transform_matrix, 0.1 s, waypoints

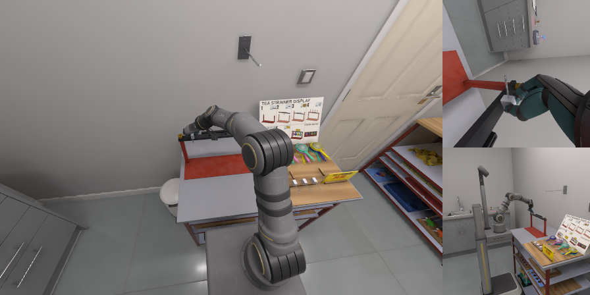R 590 217 1055, 57 4 -82, -7 100 0, 10, tips 15 27 104, 19 49 105, 6 50 105. Base. Head -8 47. Camera 21 149 1554, 67 -10 -73, -14 -99 0
matrix: -0.821 -0.071 0.567 0.590 -0.059 0.998 0.038 0.217 -0.568 -0.002 -0.823 1.055; gripper: 0.010; thumb: 0.015 0.027 0.104; index: 0.019 0.049 0.105; middle: 0.006 0.050 0.105
base: 0.000 0.000 0.000
head: -0.139 0.821

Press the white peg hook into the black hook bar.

matrix: -0.805 -0.062 0.589 0.588 -0.050 0.998 0.037 0.218 -0.591 0.000 -0.807 1.071; gripper: 0.000; thumb: 0.018 0.064 0.082; index: 0.016 0.024 0.091; middle: 0.004 0.036 0.098
